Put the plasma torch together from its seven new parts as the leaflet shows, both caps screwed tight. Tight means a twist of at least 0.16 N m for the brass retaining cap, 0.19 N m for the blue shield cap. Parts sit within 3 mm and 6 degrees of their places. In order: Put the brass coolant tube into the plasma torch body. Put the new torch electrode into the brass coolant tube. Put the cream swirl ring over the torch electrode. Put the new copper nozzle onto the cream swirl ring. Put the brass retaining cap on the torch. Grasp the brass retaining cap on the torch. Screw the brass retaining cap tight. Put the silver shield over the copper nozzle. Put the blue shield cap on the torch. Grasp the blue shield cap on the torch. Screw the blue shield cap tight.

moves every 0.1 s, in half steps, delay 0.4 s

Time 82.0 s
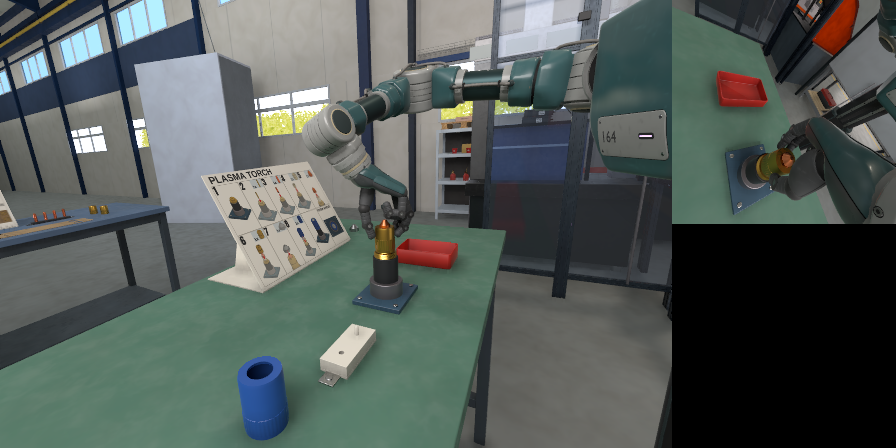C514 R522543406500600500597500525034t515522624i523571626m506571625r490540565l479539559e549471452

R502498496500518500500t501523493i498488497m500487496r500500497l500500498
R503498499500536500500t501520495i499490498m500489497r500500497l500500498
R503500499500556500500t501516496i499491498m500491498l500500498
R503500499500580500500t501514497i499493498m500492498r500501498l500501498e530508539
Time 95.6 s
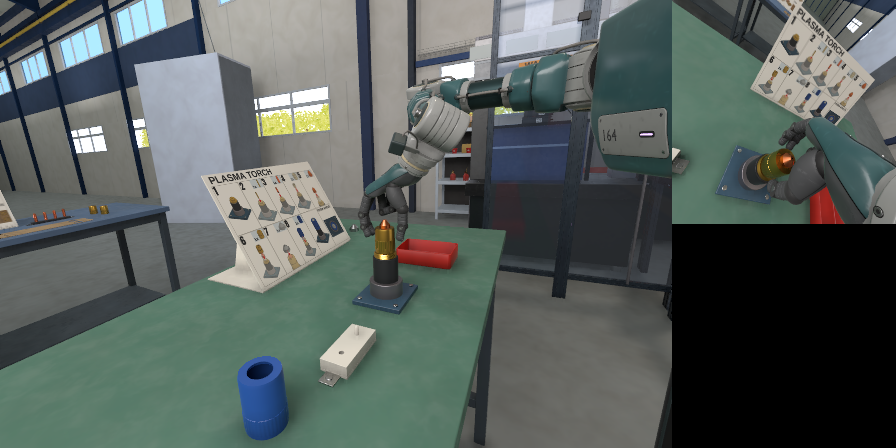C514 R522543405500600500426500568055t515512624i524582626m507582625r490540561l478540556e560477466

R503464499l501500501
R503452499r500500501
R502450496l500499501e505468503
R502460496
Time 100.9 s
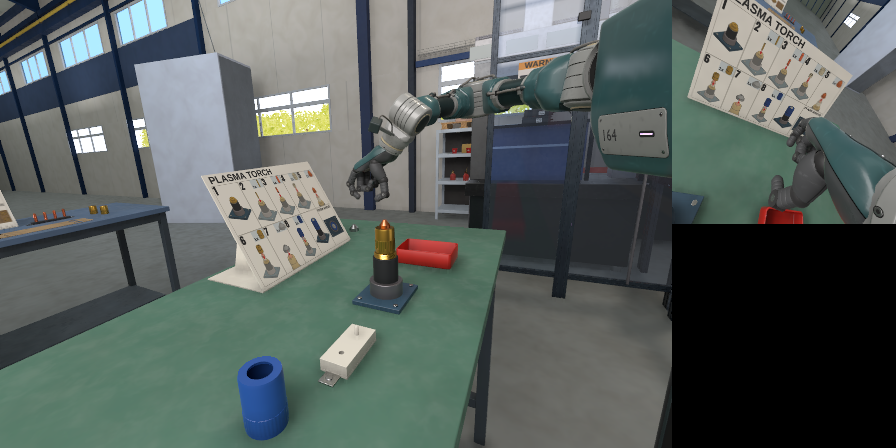C514 R518536455495600494428500569028t516516614i516575608m506543573r490540565l479539559e605475488

R493524606498502504500
R493524606498502504500
R493526606498502504500
R493528606498502504500e497502501
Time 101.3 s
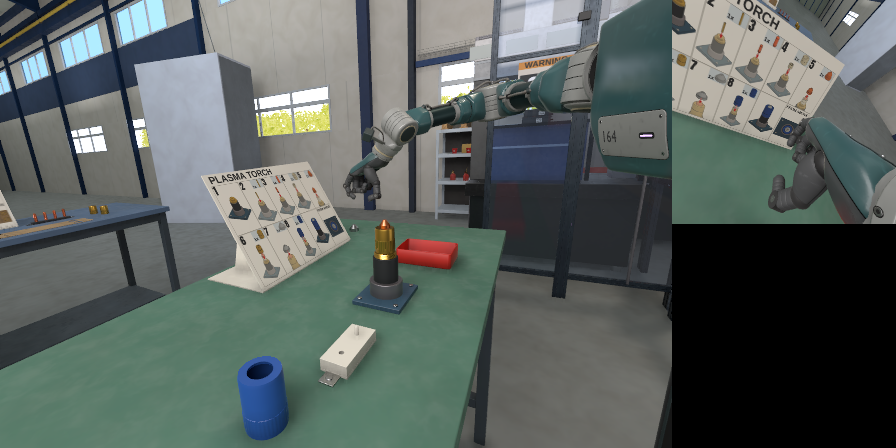C514 R516541479493599493429500570029t516516607i516577607m506543575r490540566l478539560e615478490

R494530604498502504500e484500501
R494534604498500504500e476502499
R493538601498500504500
R495544598498502504500
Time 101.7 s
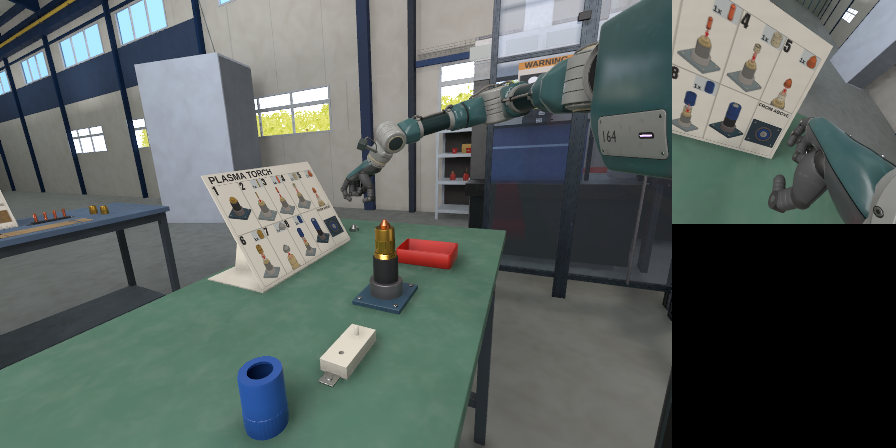C514 R514546499492599491429500571029t516516607i516577607m506543574r490540566l478539560e617479490

R494546584498502504500
R494546566498502504500
R496542540
R498536521499502502500
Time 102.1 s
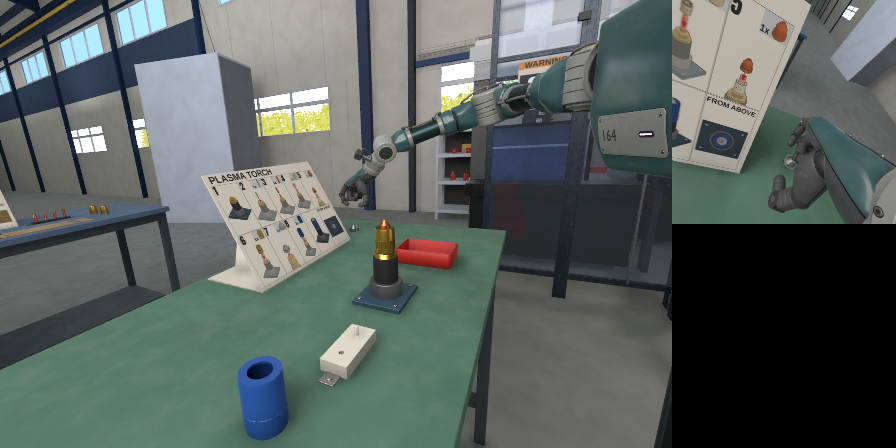C514 R512555525489599489430500571029t516516607i516577607m506543574r490540566l478539560e610480489

R499524506
R501512498
R501504494
R502500496
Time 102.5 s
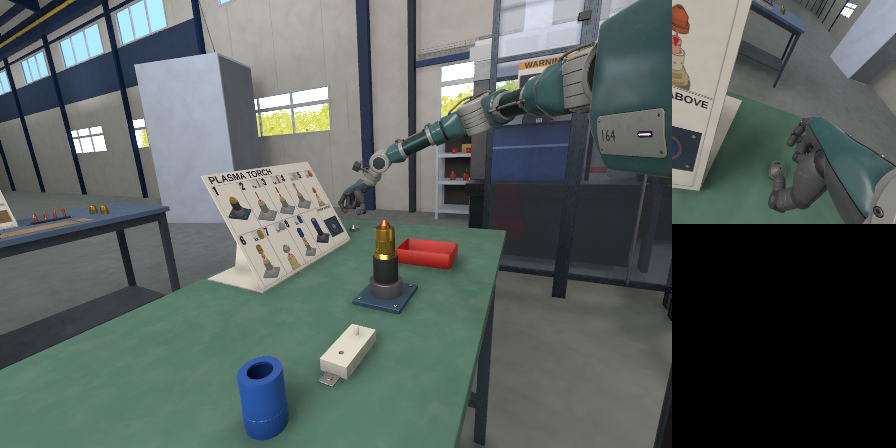C514 R511564536488598488430500572029t516516607i516577607m506543574r490540566l478539560e603485488

hold
R503498495
hold
hold
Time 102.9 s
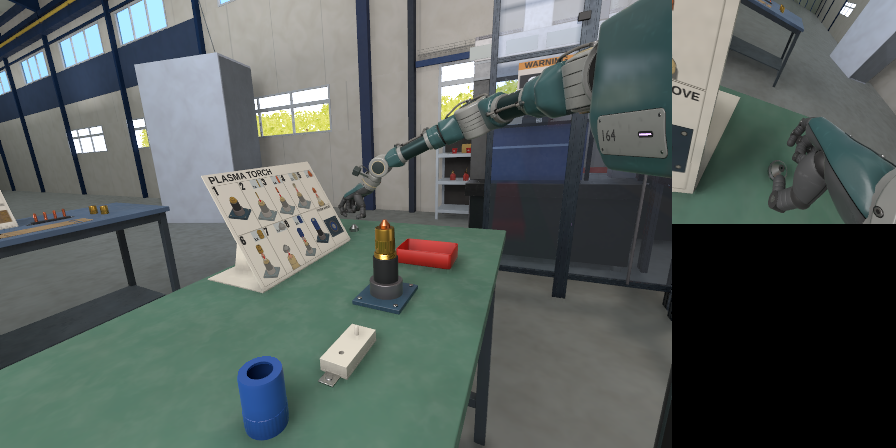C514 R511567537487598488430500572029t516516607i516577607m506543574r490540566l478539560e601487487

hold
hold
hold
R503496495
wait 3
R504508497
R507520499
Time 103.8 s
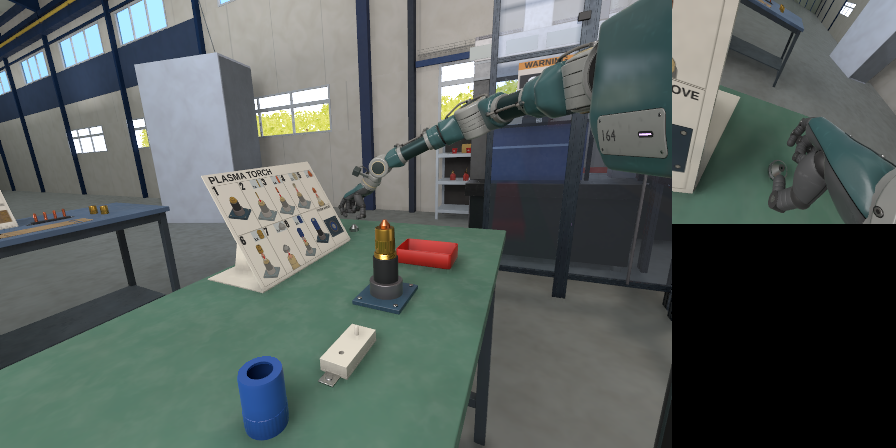C514 R511567537487598488431500572029t516516607i516577607m506543574r490540566l478539560e601487487

R512534503
R513540504
R509536500
R504526495
R503516495
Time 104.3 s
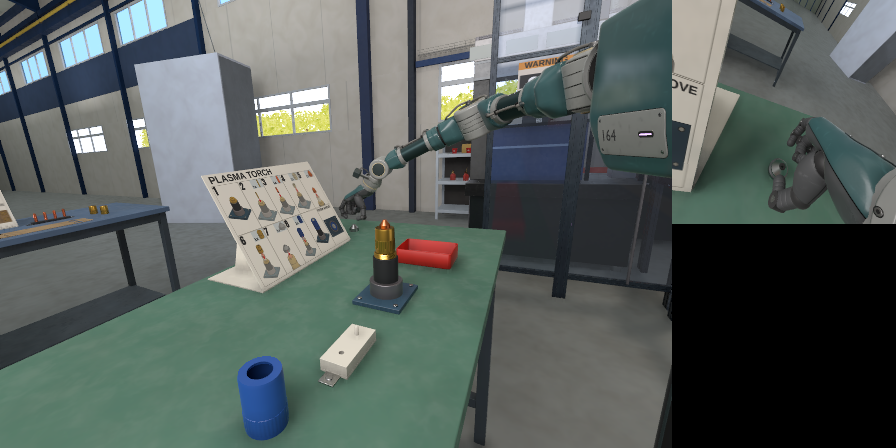C514 R512569537487598488431500572029t516516607i516577607m506543574r490540566l478539560e600488487

R503508495
hold
hold
Rt500502499i500497500
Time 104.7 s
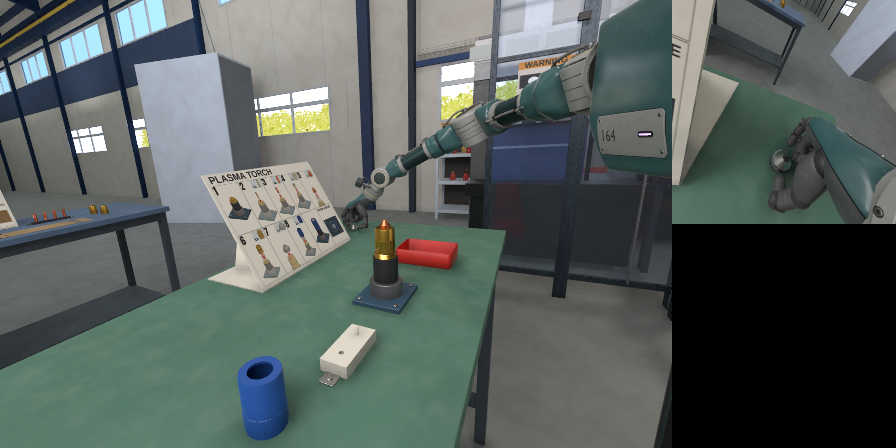C514 R513577539487598488430500572029t516516607i516577607m506543574r490540566l478539560e598493486

Rt501508499i501492500
Rt502512500i502488501
Rt502511500i501490500
Rt501504500i499500500
Rt499497499i500498498m500500499r500500499l500500499
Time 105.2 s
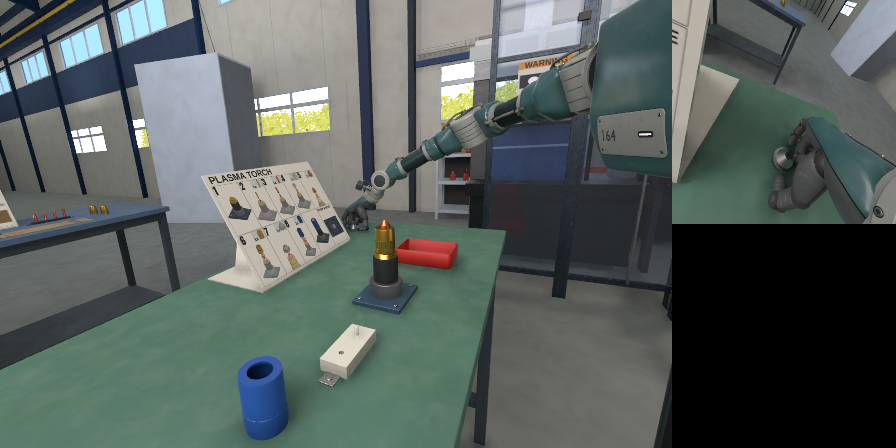C514 R513578539487598488430500572027t516517607i516576607m506543574r490540566l478539560e598493485

Rt499498498i501496497m500500497r500500497l501500498
Rl501500497
Rt500503499i500496499m500500497r500500497
Ri500497500m500500497r500500497l500500497
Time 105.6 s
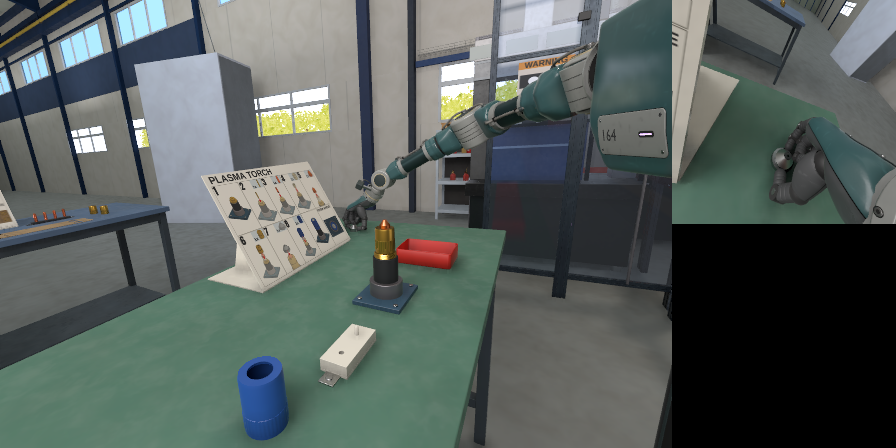C514 R513578539487598488431500572018t517524607i517570608m506543574r490540566l478539560e598493485

Rm500500497
R500496496m501500497r500500497l500501498
R500488496r499501498
R501476494500498500500m500501498l500501499e504486502
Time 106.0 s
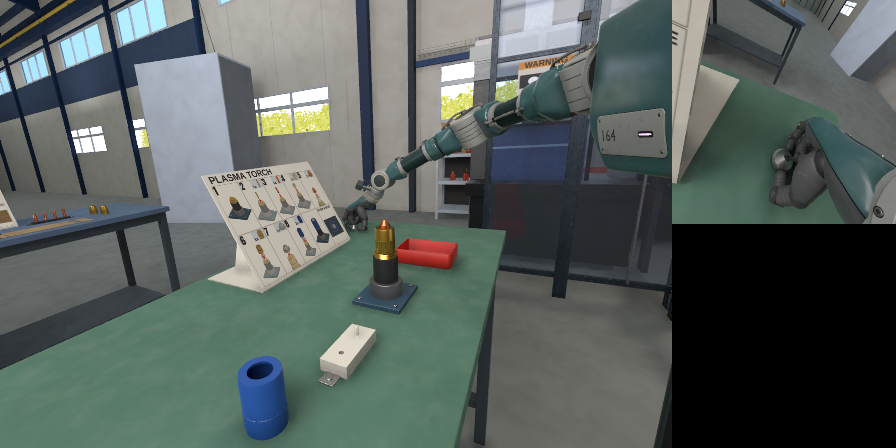C514 R513578539487598488430500572019t516522606i517568606m506543571r490540563l479539557e598493485

R504456487500492500500t500504499i501494499r500501499l500501499e516478508
R504438473500486500500i501493498m500501498r500501498l500501498e531470510
R507424450500480500500t500505498m500500497e544466515
R507422427500474500500e555462511
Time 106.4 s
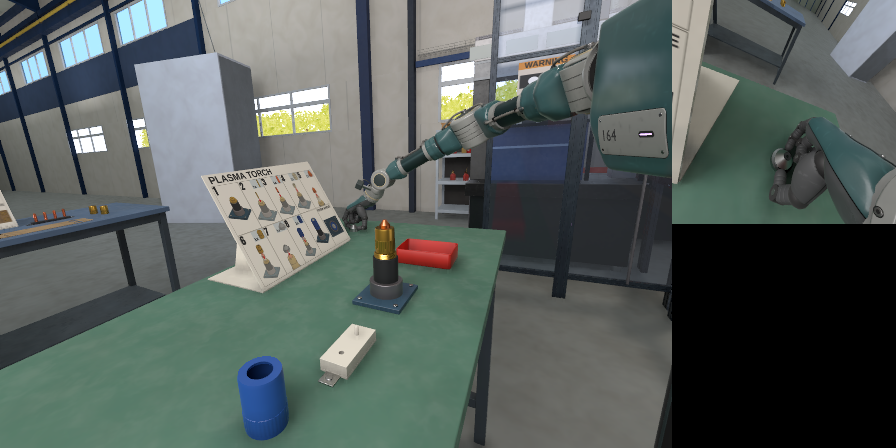C514 R513577539487598488430500572018t517523607i517569608m507543568r490541560l479540554e598493486

R506428414500472500500i501493497m500500498r500501498l500501499
R506438405500472500500
R506448401500472500500
R505454398500474500500
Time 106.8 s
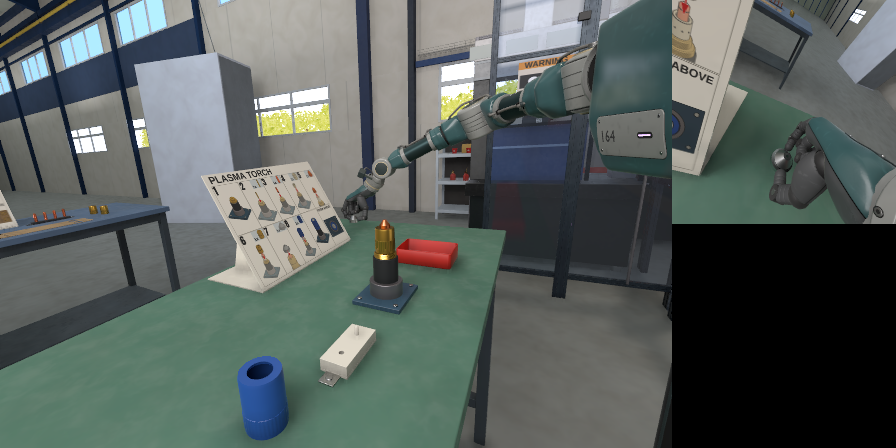C514 R514564531489598486422500563018t517523607i517568608m506544565r490542558l478541552e608484489

R507458394498474499500
R508462393498474499500
R507466394500474500500
R507468394500474500500
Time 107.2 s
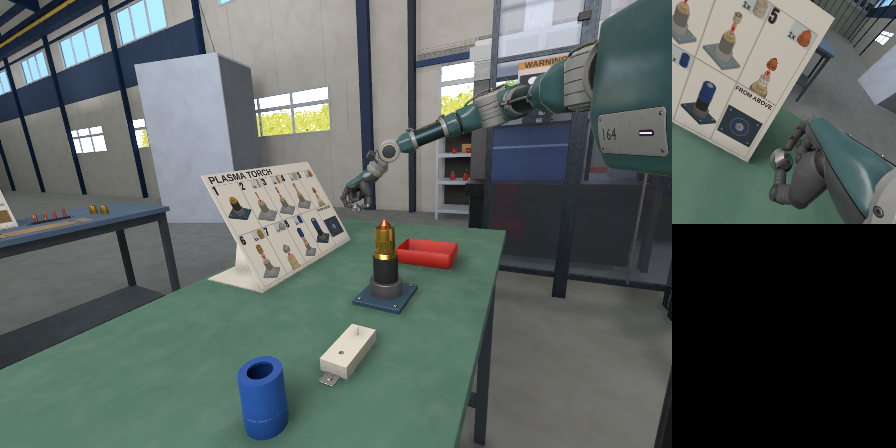C514 R515553514491599485412499548018t517523607i517568608m506545563r490543557l478542552e617481490

R506470392498474499500
R506472392498474499500
R506474392497474501500
R508476393500474500500
